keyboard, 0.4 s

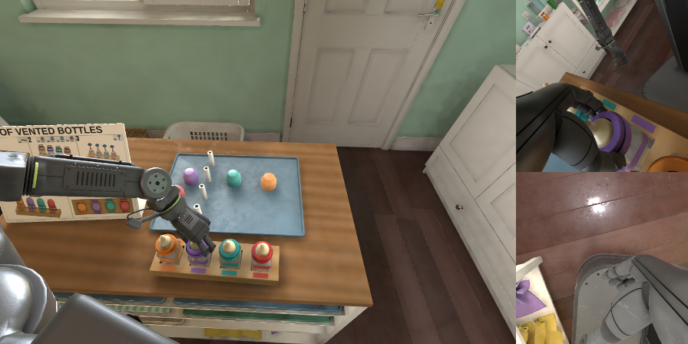R 274 964 -50, -46 56 69, 22 83 -52, 81, tips 13 -10 103, 18 89 104, 3 90 105, -11 90 102, -24 88 86. L -155 601 289, -2 100 0, -88 -2 47, 47, tips 14 -10 104, 20 -69 105, 5 -69 104, -8 -36 47, -18 -35 43. Base. Head 22 48. Camera 1469, 0 74 67, 100 0 0

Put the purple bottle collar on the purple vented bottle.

L> f1 s1 e45 x15 thumb 1 -1 -1
